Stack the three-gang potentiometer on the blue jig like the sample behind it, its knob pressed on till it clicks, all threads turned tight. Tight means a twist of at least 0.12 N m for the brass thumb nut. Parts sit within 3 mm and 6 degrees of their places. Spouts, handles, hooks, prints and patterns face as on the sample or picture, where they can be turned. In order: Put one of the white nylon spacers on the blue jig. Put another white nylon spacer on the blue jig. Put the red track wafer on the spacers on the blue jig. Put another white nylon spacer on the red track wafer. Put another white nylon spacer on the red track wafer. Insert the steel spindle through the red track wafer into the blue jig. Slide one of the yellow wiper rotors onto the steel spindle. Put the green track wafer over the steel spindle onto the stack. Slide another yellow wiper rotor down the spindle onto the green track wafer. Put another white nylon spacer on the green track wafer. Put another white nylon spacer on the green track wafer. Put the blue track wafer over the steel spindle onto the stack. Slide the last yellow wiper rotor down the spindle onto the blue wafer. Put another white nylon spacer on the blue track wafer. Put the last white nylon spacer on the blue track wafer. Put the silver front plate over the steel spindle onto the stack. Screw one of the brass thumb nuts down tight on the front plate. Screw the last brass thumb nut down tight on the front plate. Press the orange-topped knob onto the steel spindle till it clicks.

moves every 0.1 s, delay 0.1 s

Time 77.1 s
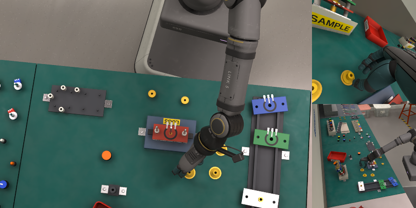C578 R519825276499599489418493444023t513522604i518557605m504557605e548748369

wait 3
R501503497
R503506494
R504510493
R503512494
R502512497
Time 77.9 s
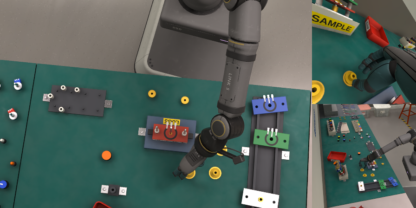C578 R520827274499599489417493444023t513522604i518557605m504557605e549750367

R501511498
R500509499
hold
R499504500
